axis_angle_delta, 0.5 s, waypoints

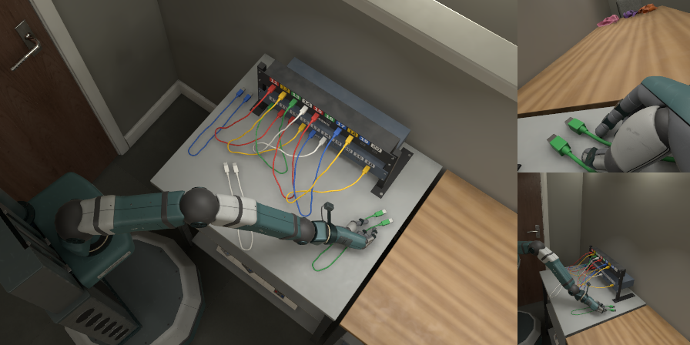R 708 -497 812, 85 2 -53, 3 -100 1, 9, tips 16 30 124, 15 65 126, 6 44 74. Base. Camera 129 -672 2480, 25 30 -92, 75 -66 -1

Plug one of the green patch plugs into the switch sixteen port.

position: 1.0 2.7 2.3; rotation: 0.04 0.06 1.00 2.0; gripper: 1.0; thumb: -0.1 -0.1 0.0; index: -0.1 -0.2 0.0; middle: 0.0 0.0 0.0
